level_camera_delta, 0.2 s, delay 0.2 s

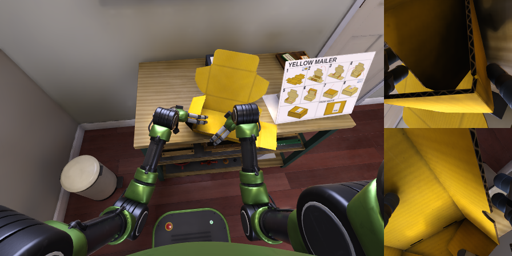R 130 723 401, -42 91 -5, -54 -29 -79, 103, tips 0 -63 144, 12 56 146, -12 56 147. L 26 697 485, 75 57 34, -63 44 64, 87, tips 0 51 145, 12 -55 147, -12 -52 147. Base. Head -5 59. Camera 759, 0 86 52, 100 0 0

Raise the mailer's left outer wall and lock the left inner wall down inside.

R503492498505496497459t500523501i500479500m500480500 L501501500500500500498t500497500i500498500m500500501 B500500500
